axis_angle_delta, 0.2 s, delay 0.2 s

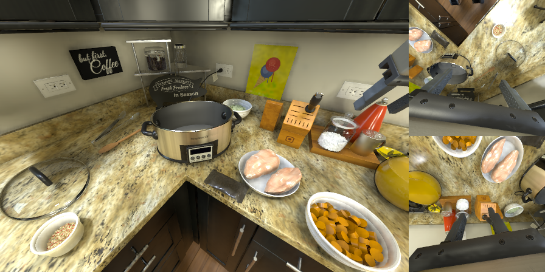R 310 -431 306, 43 -22 -88, 45 89 0, 50. L 384 162 470, 25 -7 -97, 26 96 0, 107. Base. Head -14 37. Camera 126 -21 437, 77 -19 -60, -24 -97 0

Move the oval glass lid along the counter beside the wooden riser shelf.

right position: -0.3 -0.1 0.2; rotation: 0.04 -0.99 0.15 0.2
left position: -0.2 -0.2 0.0; rotation: 0.67 -0.75 0.00 0.1
base: 0.1 0.0 1.8
head: -0.1 0.0
